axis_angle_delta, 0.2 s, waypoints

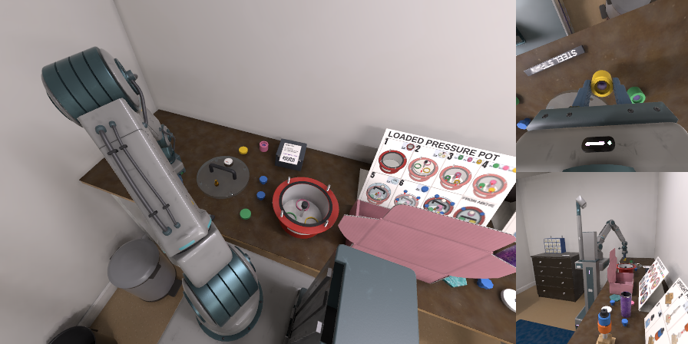R 449 -288 84, 1 0 -100, 98 -20 1, 40. Base. Head -68 50. Camera -32 78 767, 23 -60 -77, -93 -37 1

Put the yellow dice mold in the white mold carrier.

position: -6.3 -1.2 1.7; rotation: 0.00 0.01 -1.00 10.0; gripper: 0.1
base: 0.0 0.0 0.0
head: 0.2 0.0
